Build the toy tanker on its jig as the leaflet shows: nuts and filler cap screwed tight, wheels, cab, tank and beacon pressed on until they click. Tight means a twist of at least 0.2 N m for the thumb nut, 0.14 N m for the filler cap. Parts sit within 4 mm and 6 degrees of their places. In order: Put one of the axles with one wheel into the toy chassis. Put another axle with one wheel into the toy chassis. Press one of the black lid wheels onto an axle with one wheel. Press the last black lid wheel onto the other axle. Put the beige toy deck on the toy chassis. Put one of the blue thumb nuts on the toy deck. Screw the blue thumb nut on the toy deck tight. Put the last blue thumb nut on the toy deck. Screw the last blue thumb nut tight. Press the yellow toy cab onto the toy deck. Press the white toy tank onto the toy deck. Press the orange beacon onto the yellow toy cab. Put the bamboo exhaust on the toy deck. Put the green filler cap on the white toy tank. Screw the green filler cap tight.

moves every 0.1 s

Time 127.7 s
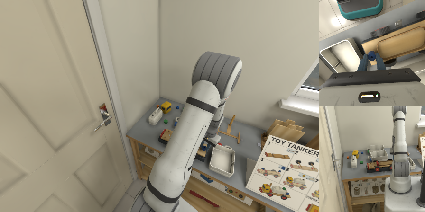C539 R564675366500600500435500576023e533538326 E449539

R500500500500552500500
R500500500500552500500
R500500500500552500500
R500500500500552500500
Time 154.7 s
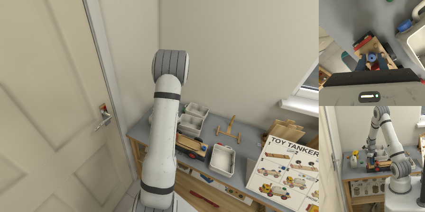C539 R515675393500600500581500558033e507541340 E449539

R500500500500442500500
R500500500500442500500
R500500500500441500500
R500499500500441500500
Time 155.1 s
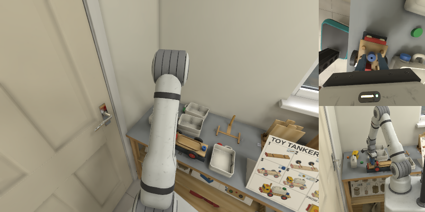C539 R515675393500600500506500600033e506540340 E449539

R500500500500441500500
R500500500500442500500
R500500500500442500500
R500500500500441500500
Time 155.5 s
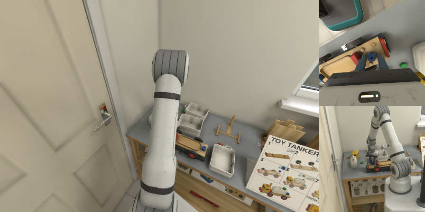C539 R515675393500600500435500576033e506540340 E449539

R500500500500441500500
R500500500500442500500
R500499500500442500500
R500500500500441500500
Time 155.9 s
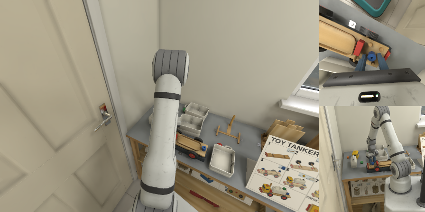C539 R515675393500600500400500498033e507540340 E449539

R500500500500441499500
R500500500500441499500
R500499500500441500500
R501500500500442500500
